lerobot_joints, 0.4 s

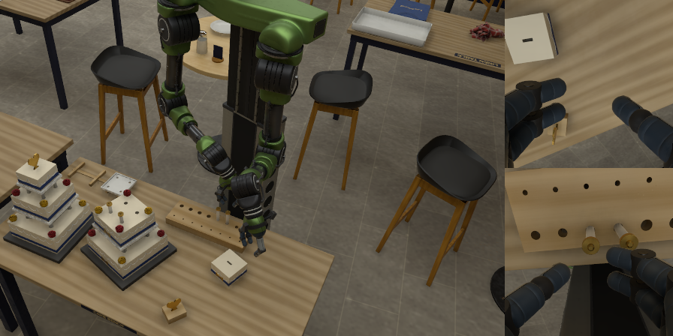R joints -74 -17 108 24 -58 141, 135 103 886, -1 0 -100, 27 -96 0, 30, tips 0 -24 146, 12 23 146, -12 22 147. L joints 22 -14 131 -29 -88 -137, 350 388 1032, 0 0 -100, 31 95 0, 38, tips 0 28 145, 12 -27 146, -12 -27 147. Torso joints 768. Base. Camera 1208 977 2293, -61 -44 -66, -64 77 7
{"right_j1.pos": -73.7, "right_j2.pos": -17.4, "right_j3.pos": 108.5, "right_j4.pos": 24.0, "right_j5.pos": -58.2, "right_j6.pos": 141.5, "right_grip.pos": 23, "right_thumb_x.pos": 0.0, "right_thumb_y.pos": -24.1, "right_thumb_z.pos": 145.6, "right_index_x.pos": 11.5, "right_index_y.pos": 22.6, "right_index_z.pos": 146.4, "right_middle_x.pos": -11.5, "right_middle_y.pos": 22.5, "right_middle_z.pos": 146.6, "left_j1.pos": 22.2, "left_j2.pos": -14.4, "left_j3.pos": 130.8, "left_j4.pos": -29.3, "left_j5.pos": -88.1, "left_j6.pos": -136.9, "left_grip.pos": 30, "left_thumb_x.pos": 0.0, "left_thumb_y.pos": 28.1, "left_thumb_z.pos": 145.1, "left_index_x.pos": 11.5, "left_index_y.pos": -26.7, "left_index_z.pos": 146.3, "left_middle_x.pos": -11.5, "left_middle_y.pos": -26.6, "left_middle_z.pos": 146.5, "t1.pos": 767.8, "forward.pos": 0.0, "left.pos": 0.0, "turn_left.pos": 0.0}

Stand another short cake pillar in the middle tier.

{"right_j1.pos": -73.7, "right_j2.pos": -16.7, "right_j3.pos": 101.5, "right_j4.pos": 25.4, "right_j5.pos": -52.3, "right_j6.pos": 138.2, "right_grip.pos": 23, "right_thumb_x.pos": 0.0, "right_thumb_y.pos": -23.6, "right_thumb_z.pos": 145.2, "right_index_x.pos": 11.5, "right_index_y.pos": 22.5, "right_index_z.pos": 146.4, "right_middle_x.pos": -11.5, "right_middle_y.pos": 22.2, "right_middle_z.pos": 146.2, "left_j1.pos": 22.2, "left_j2.pos": -14.4, "left_j3.pos": 130.8, "left_j4.pos": -29.3, "left_j5.pos": -88.1, "left_j6.pos": -136.9, "left_grip.pos": 30, "left_thumb_x.pos": 0.0, "left_thumb_y.pos": 28.6, "left_thumb_z.pos": 144.9, "left_index_x.pos": 11.5, "left_index_y.pos": -26.9, "left_index_z.pos": 146.3, "left_middle_x.pos": -11.5, "left_middle_y.pos": -26.7, "left_middle_z.pos": 146.5, "t1.pos": 767.8, "forward.pos": 0.1, "left.pos": -0.2, "turn_left.pos": 0.0}
